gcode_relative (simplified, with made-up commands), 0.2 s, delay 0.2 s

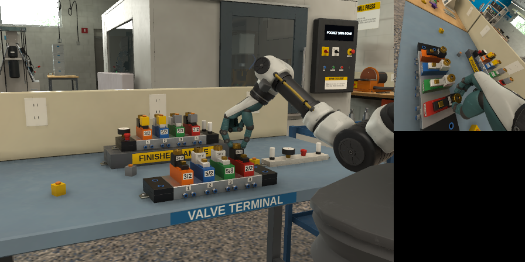R 602 -279 113, 0 0 -100, 88 47 0, 21, tips 15 29 124, 24 64 125, 7 65 125, -10 41 66, -21 39 59. Base. Camera -49 490 323, 72 -67 -17, -68 -73 0

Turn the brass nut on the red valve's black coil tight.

G91 G1 X0.1 Y0.7 Z-0.2 A0.1 B0.2 C-23.4 S2.2
M100 (thumb) -0.3 -2.9 1.4
M100 (index) -0.3 1.2 0.6
M100 (middle) 0.4 1.3 1.3
M100 (ring) 0.0 0.0 -1.9
